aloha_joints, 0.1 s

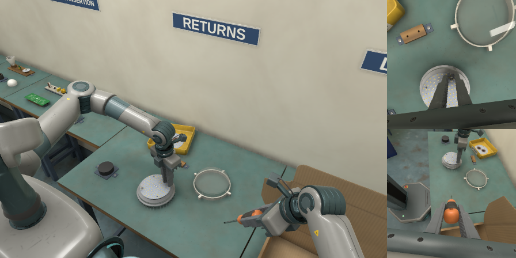R joints 99 89 -79 126 -58 77 -36, 421 -349 272, 15 55 -82, 97 -26 0, 32. L joints 93 22 -104 107 -91 77 72, 544 45 58, 0 0 -100, -22 -98 0, 19. Torso joints 664. Base. Camera -49 -470 968, 65 42 -63, 54 -84 -1
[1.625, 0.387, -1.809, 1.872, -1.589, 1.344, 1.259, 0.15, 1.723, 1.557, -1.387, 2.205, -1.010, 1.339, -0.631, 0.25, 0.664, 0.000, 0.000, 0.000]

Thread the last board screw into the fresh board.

[1.621, 0.387, -1.806, 1.872, -1.593, 1.347, 1.913, 0.15, 1.721, 1.558, -1.388, 2.206, -1.011, 1.337, -0.632, 0.00, 0.665, 0.000, 0.000, 0.000]
